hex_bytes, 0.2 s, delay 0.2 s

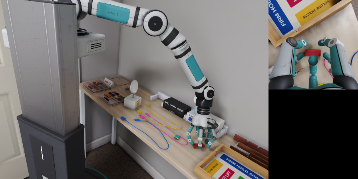R 388 589 720, 5 95 -30, -72 25 65, 49, tips 0 -36 147, 34 -11 147, 24 33 146, 12 -17 93, -39 -12 146. Base. Camera 625, 4 42 91, 100 -9 0

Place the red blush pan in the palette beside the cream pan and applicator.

7FC80781B800800800AFC800800800800800800800800800800800800800800800800800800
